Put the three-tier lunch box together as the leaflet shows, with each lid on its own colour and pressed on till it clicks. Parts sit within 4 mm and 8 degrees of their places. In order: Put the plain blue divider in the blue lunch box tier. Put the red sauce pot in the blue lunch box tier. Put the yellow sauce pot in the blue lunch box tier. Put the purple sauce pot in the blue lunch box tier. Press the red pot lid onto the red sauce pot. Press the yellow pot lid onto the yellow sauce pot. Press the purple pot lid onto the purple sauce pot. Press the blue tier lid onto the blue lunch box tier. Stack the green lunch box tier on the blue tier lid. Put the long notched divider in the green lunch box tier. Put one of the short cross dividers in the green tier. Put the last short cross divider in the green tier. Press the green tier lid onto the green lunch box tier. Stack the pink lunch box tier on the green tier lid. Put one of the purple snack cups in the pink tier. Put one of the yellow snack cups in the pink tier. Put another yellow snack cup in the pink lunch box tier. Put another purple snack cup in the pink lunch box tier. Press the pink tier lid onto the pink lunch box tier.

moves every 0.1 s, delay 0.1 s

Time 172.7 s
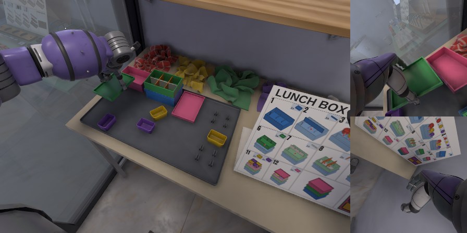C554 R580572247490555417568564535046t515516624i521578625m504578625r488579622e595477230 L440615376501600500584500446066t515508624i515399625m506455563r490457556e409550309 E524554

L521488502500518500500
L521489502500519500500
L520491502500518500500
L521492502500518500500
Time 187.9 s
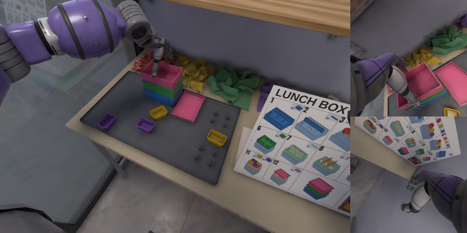C554 R580572247490555417568564535046t515516624i521578625m504578625r488579622e595477230 L487599381500600500457500410096t515512623i524394624m506395625r490460566e416544315 E524554

L500497500
L500489501
L499481499e497489500
L497480492
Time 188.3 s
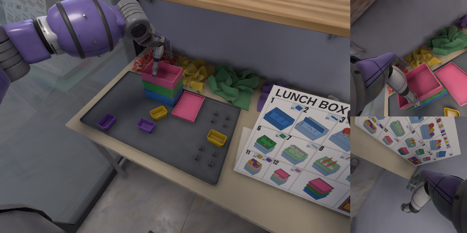C554 R580572247490555417568564535046t515516624i521578625m504578625r488579622e595477230 L488596381500600500457500410096t515512623i524394624m506393625r490460566e416542315 E524554

L494485485t500492501i500504501m500504500
L492497478501500500500t500486501i500509501m500510500
L490506475501500499500t500485501i500512501m500512500
L490511474t500487500i500512500m500512500
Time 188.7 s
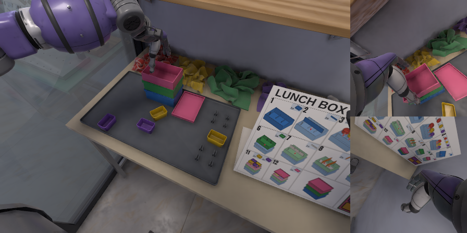C554 R580572247490555417568564535046t515516624i521578625m504578625r488579622e595477230 L485592374500600501457501410085t515501624i524402626m506401625r490460566e408541311 E524554

L491512474501500499500t500487500i500511500m500512500
L491513474t500486500i500511500m500512500
L490513474t500486500i500511500m500512500
L490513475500501500500t500489500i500511500m500512500
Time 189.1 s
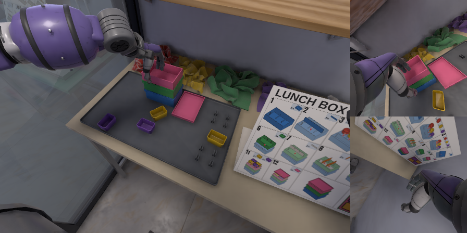C554 R580572247490555417568564535046t515516624i521578625m504578625r488579622e595477230 L480597363501600503457503410053t515485624i524417626m506416626r490460566e401541305 E524554

L491514475t500491500i500512500m500512500
L491515475501500500500t500491500i500513500m500512500
L490514476501500499500t500500499i500502500m500501500
L491515476t500494499i500504499m500504499r500500499
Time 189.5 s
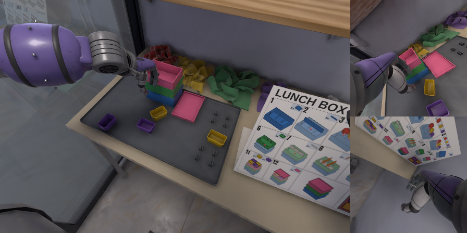C554 R580572247490555417568564535046t515516624i521578625m504578625r488579622e595477230 L476604352501600504456504410026t515472624i524432626m506432626r490460566e395541299 E524554

L491516476t500498500i500504500m500504500r500500501
L491516476501501500500i500505500m500505500r500500501
L491518476t500499500i500502500m500502500
L491521476t500501500m500501500
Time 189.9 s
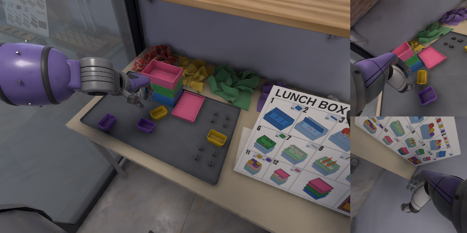C554 R580572247490555417568564535046t515516624i521578625m504578625r488579622e595477230 L472610341502600505456506411020t515470624i524436626m506435625r490460566e391540294 E524554

L492524480500500499500t500498499i500502499m500502499r500500499
L495529486t500493499i499504499m500504499r500500498
L498529493t501489497i499506498m500506498r500500497
L499523498t500502501i500498501m500499501r500500499e505508505
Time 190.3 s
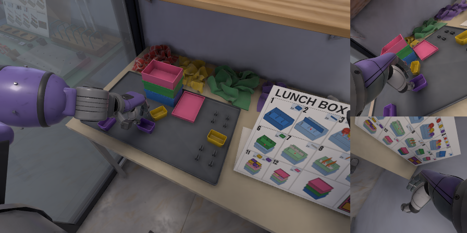C554 R580572247490555417568564535046t515516624i521578625m504578625r488579622e595477230 L469622333503600505456506411012t515466623i523439625m506438624r490460565e390543293 E524554

L500516500m500497501r500500502
L500507500501500500500
hold
hold
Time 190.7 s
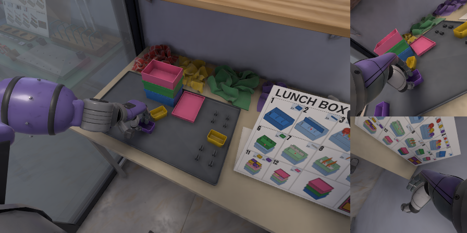C554 R580572247490555417568564535046t515516624i521578625m504578625r488579622e595477230 L469627333503600506455507411018t515469624i523436626m506436625r490460566e391544294 E524554

hold
L501504501
L501509500
L500511500
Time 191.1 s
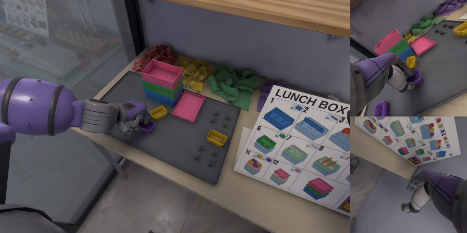C554 R580572247490555417568564535046t515516624i521578625m504578625r488579622e595477230 L469629333503600506456507411018t515470624i523436626m506436625r490460566e392546294 E524554

L500511500
L500511500
L500508500
L500504500
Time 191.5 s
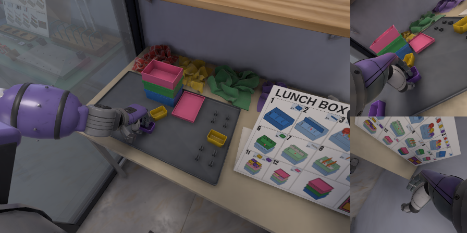C554 R580572247490555417568564535046t515516624i521578625m504578625r488579622e595477230 L469633333503600506456507411018t515470624i523436626m506436625r490460566e393548295 E524554

hold
hold
Lt500497500i500504500m500502500
Lt500495500i500506500m500505500
Lt500495500i500506500
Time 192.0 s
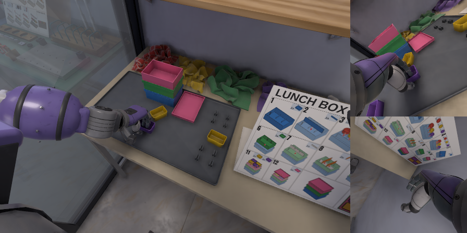C554 R580572247490555417568564535046t515516624i521578625m504578625r488579622e595477230 L469634333503600506456507411015t515468624i523438626m506438625r490460566e393548295 E524554

Lt500495500i500506500m500505500
Lt500496500i500506500m500505500
Lt500495500i500507499m500505500
Lt500495500m500505500
